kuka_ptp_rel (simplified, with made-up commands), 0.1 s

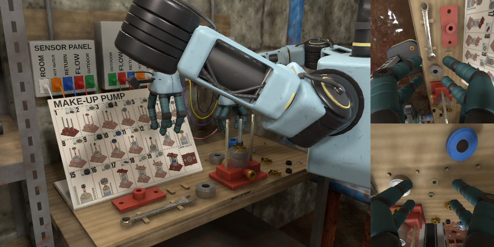R joints 104 42 -110 85 -72 84 -32, 511 -217 115, -13 5 -99, -33 -94 0, 58, tips 18 -37 131, 19 37 131, -19 37 131, -19 -37 131. L joints 135 52 -120 112 -63 87 31, 423 212 236, 0 0 -100, 93 -37 0, 29, tips 19 23 131, 19 -23 131, -19 -23 131, -19 23 131. Torso joints 647. Base. Camera -110 757 464, 63 -73 -28, -76 -65 0

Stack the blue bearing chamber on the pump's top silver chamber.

R: PTP_REL {A1 -0.38, A2 1.11, A3 -1.00, A4 -1.07, A5 -1.62, A6 -2.14, A7 -1.26}
R: GRIP(58.3)
L: GRIP(29.4)
